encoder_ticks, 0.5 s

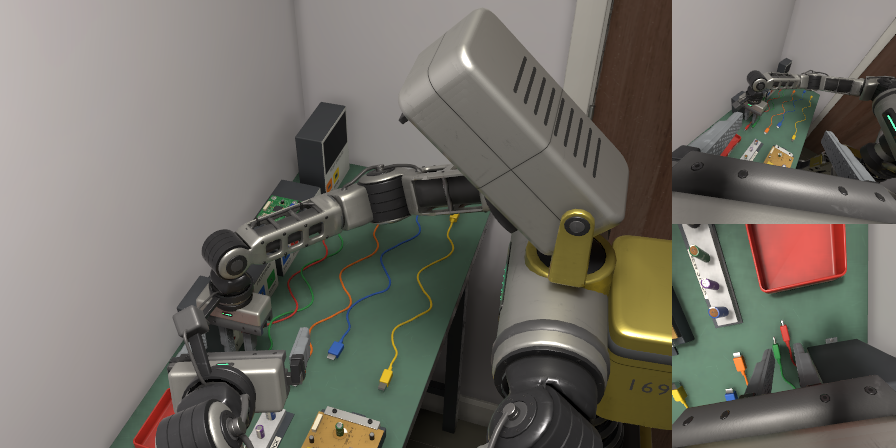R joints 66 13 -68 67 65 -91 -37, 527 -48 64, 1 9 -100, 100 -8 0, 28. L joints 48 56 -6 113 -58 85 -21, 379 186 400, 15 -89 -43, -98 -20 8, 110. Torso joints 464. Base. Camera 102 704 1071, 23 -72 -66, -97 -26 -6
2800,2197,1276,2816,2793,1014,1632,28,2591,2680,1981,3338,1384,3018,1807,110,464,0,0,2048

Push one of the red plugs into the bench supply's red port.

2804,2177,1271,2789,2790,1018,1611,28,2590,2680,1982,3338,1384,3018,1807,110,464,0,0,2048
